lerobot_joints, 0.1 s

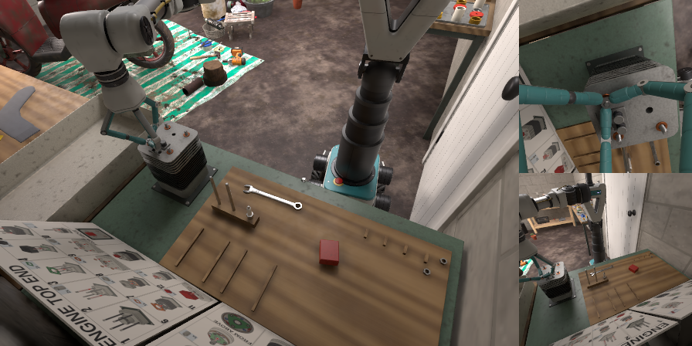R joints 73 76 -62 99 86 -98 -102, 524 -534 149, 0 0 -100, -55 83 0, 11, tips 0 -11 167, 11 6 168, -11 7 168. Torso joints 316. Base. Camera 905 -74 662, -57 -25 -78, -32 94 -7
{"j1.pos": 72.6, "j2.pos": 75.6, "j3.pos": -61.9, "j4.pos": 98.9, "j5.pos": 86.0, "j6.pos": -98.5, "j7.pos": -101.8, "grip.pos": 6, "thumb_x.pos": 0.0, "thumb_y.pos": -10.7, "thumb_z.pos": 167.0, "index_x.pos": 10.9, "index_y.pos": 6.0, "index_z.pos": 167.6, "middle_x.pos": -10.9, "middle_y.pos": 6.8, "middle_z.pos": 168.1, "t1.pos": 316.2, "forward.pos": 0.0, "left.pos": 0.0, "turn_left.pos": 0.0}

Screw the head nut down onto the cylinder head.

{"j1.pos": 72.5, "j2.pos": 76.0, "j3.pos": -62.0, "j4.pos": 99.3, "j5.pos": 86.0, "j6.pos": -98.2, "j7.pos": -71.0, "grip.pos": 0, "thumb_x.pos": 0.0, "thumb_y.pos": -4.4, "thumb_z.pos": 162.5, "index_x.pos": 1.9, "index_y.pos": 1.0, "index_z.pos": 161.5, "middle_x.pos": -1.5, "middle_y.pos": 0.7, "middle_z.pos": 161.6, "t1.pos": 316.3, "forward.pos": 0.1, "left.pos": -0.1, "turn_left.pos": 0.0}
